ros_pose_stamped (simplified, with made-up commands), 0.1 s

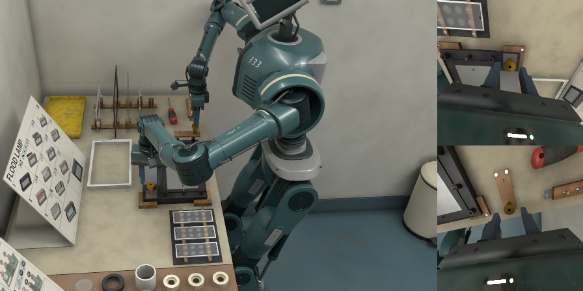R 243 -290 75, 1 0 -100, -1 -100 0, 44. L 420 91 96, 0 0 -100, 98 -17 0, 40. Base. Camera 428 1299 1124, -14 -79 -59, -99 13 7
right_pose: {position: {x: 0.2426, y: -0.2901, z: 0.0753}, orientation: {x: 1.000, y: -0.003, z: 0.003, w: 0.001}}
right_gripper: {position: 0.0440}
left_pose: {position: {x: 0.4201, y: 0.0908, z: 0.0960}, orientation: {x: -0.766, y: -0.643, z: -0.001, w: 0.001}}
left_gripper: {position: 0.0397}
base: {forward: 0.0000, left: 0.0000, turn_left: 0.000}

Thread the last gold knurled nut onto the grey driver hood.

right_pose: {position: {x: 0.2434, y: -0.2910, z: 0.0533}, orientation: {x: 1.000, y: -0.003, z: 0.003, w: 0.001}}
left_pose: {position: {x: 0.4200, y: 0.0901, z: 0.0832}, orientation: {x: -0.766, y: -0.643, z: -0.005, w: -0.002}}
base: {forward: 0.0001, left: 0.0000, turn_left: 0.000}
